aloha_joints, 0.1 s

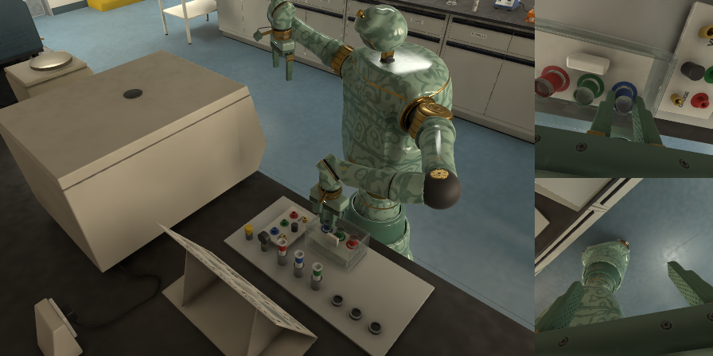R joints 129 58 -79 122 -111 144 -165, 328 -248 361, 0 0 -100, 0 -100 0, 110. L joints 106 59 -111 124 114 -92 116, 394 258 87, -1 1 -100, 42 -91 -1, 23. Torso joints 319. Base. Camera 850 1004 990, -26 -72 -64, -93 36 -3
[1.858, 1.037, -1.939, 2.169, 1.983, -1.600, 2.033, 0.21, 2.247, 1.017, -1.377, 2.136, -1.941, 2.516, -2.871, 1.00, 0.319, 0.000, 0.000, 0.000]

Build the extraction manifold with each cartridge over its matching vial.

[1.855, 1.039, -1.940, 2.168, 1.980, -1.598, 2.030, 0.30, 2.248, 1.016, -1.377, 2.134, -1.941, 2.517, -2.872, 1.00, 0.319, 0.000, 0.000, 0.000]
